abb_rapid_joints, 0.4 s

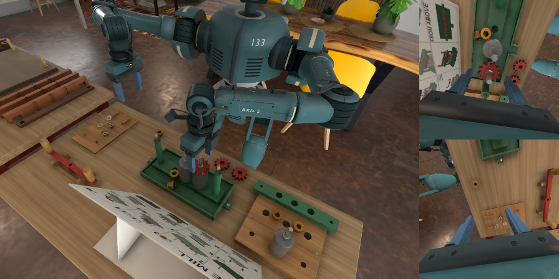R joints 119 77 -103 129 -75 98 -29, 330 -305 1016, 1 0 -100, 99 -16 1, 70. L joints 97 16 -92 89 96 -91 -31, 463 20 965, 0 1 -100, -98 22 0, 70. Torso joints 360. Base. Camera 846 181 1475, -66 -24 -72, -38 92 5
T_ROB_R: MoveAbsJ [119.2,76.8,-102.5,128.5,-75.4,98.0,-29.0], vmax, fine, tool0;
T_ROB_R: g_MoveTo 70.3;
T_ROB_L: MoveAbsJ [96.7,16.3,-91.9,88.5,96.0,-90.7,-30.6], vmax, fine, tool0;
T_ROB_L: g_MoveTo 70.0;
Set_torso [359.8];
Set_base [0.0,0.0,0.0];

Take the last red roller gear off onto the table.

T_ROB_R: MoveAbsJ [119.4,76.7,-102.4,128.5,-75.2,98.3,-28.9], vmax, fine, tool0;
T_ROB_L: MoveAbsJ [96.0,16.5,-94.7,89.1,95.3,-87.6,-30.5], vmax, fine, tool0;
Set_torso [358.1];
Set_base [-0.1,-0.2,0.0];
